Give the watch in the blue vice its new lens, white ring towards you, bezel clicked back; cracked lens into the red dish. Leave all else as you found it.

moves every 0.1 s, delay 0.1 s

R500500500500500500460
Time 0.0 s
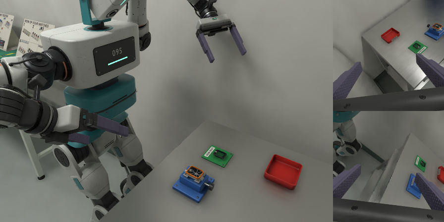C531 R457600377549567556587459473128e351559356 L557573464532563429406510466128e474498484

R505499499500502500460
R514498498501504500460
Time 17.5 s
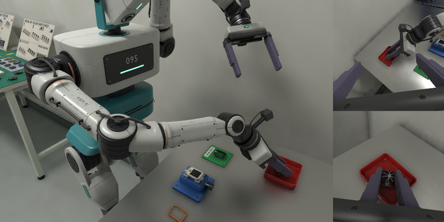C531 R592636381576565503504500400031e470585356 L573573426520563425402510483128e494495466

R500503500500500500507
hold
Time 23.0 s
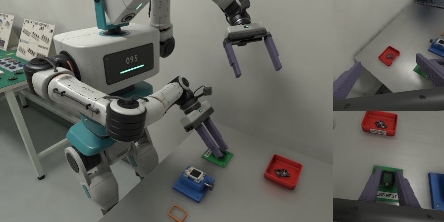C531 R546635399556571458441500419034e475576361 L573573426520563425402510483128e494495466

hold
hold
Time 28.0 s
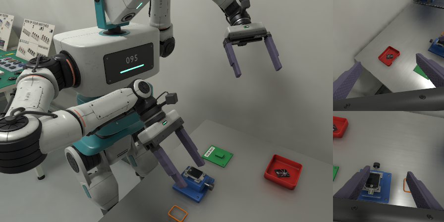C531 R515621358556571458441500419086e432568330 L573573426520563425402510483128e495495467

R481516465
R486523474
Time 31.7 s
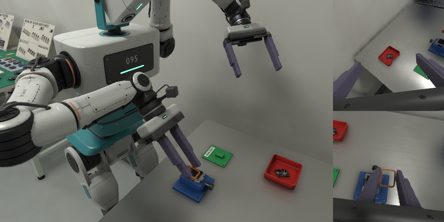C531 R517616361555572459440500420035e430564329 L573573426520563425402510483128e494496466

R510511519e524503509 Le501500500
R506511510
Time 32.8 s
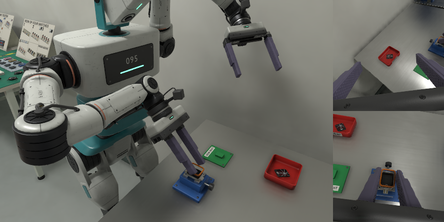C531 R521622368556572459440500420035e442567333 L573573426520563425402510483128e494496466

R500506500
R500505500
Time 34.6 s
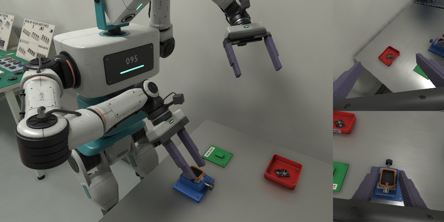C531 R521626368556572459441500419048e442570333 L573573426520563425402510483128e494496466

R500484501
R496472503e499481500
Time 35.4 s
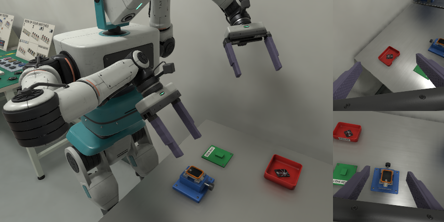C531 R514606374556572459441500419086e442557334 L573573426520563425402510483128e494495466

hold
hold
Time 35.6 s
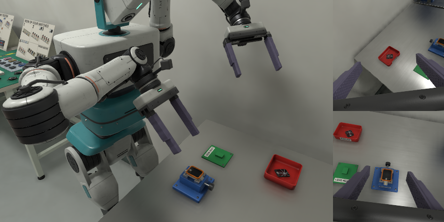C531 R513604374556572459441500419086e442556334 L573573426520563425402510483128e494495466

hold
hold
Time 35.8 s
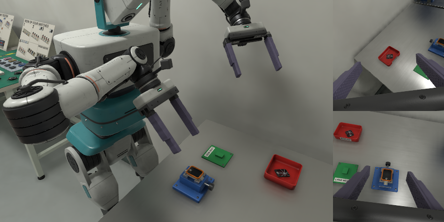C531 R513604374556573459441500419086e442556334 L573573426520563425402510483128e494495466

hold
hold
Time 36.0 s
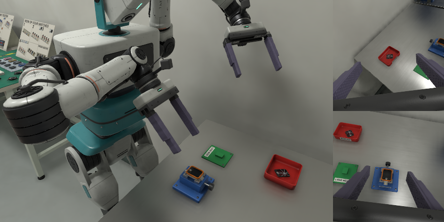C531 R513604374555573459441500419086e442556334 L573573426520563425402510483128e494495466

hold
hold
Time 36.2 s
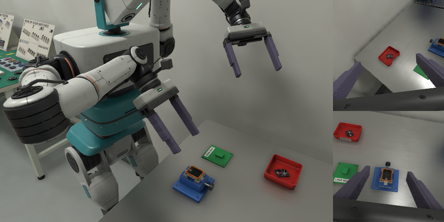C531 R513604374555573459441500419086e442556334 L573573426520563425402510483128e494495466

hold
hold
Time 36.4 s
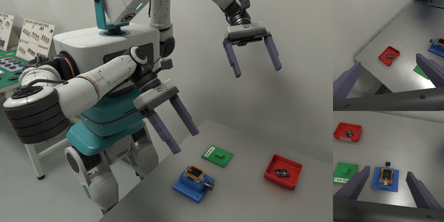C531 R513604374555573459441500419086e442556334 L573573426520563425402510483128e494495466

done
